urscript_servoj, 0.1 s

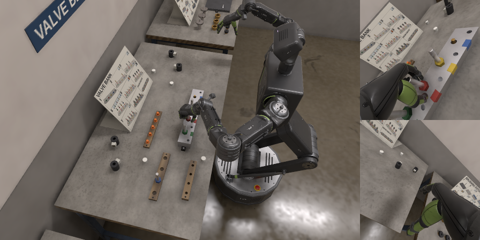R joints 107 105 -77 118 -88 83 -167, 334 -472 219, -1 -1 -100, 100 0 -1, 96, tips 15 -12 123, 23 106 124, 6 106 125, -10 40 66, -21 39 60. L joints 106 56 -114 124 61 -51 54, 452 166 70, 0 1 -100, -90 43 0, 39, tips 15 -20 124, 24 -73 125, 6 -74 125, -10 -40 66, -21 -39 59. Torso joints 350. Base. Camera 281 1034 1212, 15 -59 -80, -97 -24 -1
servoj([1.8625, 1.8333, -1.3363, 2.0519, -1.5438, 1.4416, -2.9170]) # right
rq_move(0) # right
set_thumb([0.015, -0.012, 0.123]) # right
set_index([0.023, 0.106, 0.124]) # right
set_middle([0.006, 0.106, 0.125]) # right
set_ring([-0.010, 0.040, 0.066]) # right
set_little([-0.021, 0.039, 0.060]) # right
servoj([1.8544, 0.9838, -1.9905, 2.1602, 1.0708, -0.8916, 0.9373]) # left
rq_move(153) # left
set_thumb([0.015, -0.020, 0.124]) # left
set_index([0.024, -0.073, 0.125]) # left
set_middle([0.006, -0.074, 0.125]) # left
set_ring([-0.010, -0.040, 0.066]) # left
set_little([-0.021, -0.039, 0.059]) # left
set_torso([0.350])
set_base([0.000, 0.000, 0.0000])

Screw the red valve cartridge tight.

servoj([1.8617, 1.8340, -1.3371, 2.0516, -1.5439, 1.4403, -2.9178]) # right
set_middle([0.005, 0.106, 0.125]) # right
servoj([1.7534, 0.8945, -1.8673, 2.2070, 0.9166, -1.2389, 1.4359]) # left
set_index([0.024, -0.074, 0.125]) # left
set_middle([0.007, -0.074, 0.125]) # left
set_ring([-0.010, -0.040, 0.065]) # left
set_base([0.000, 0.000, 0.0003])
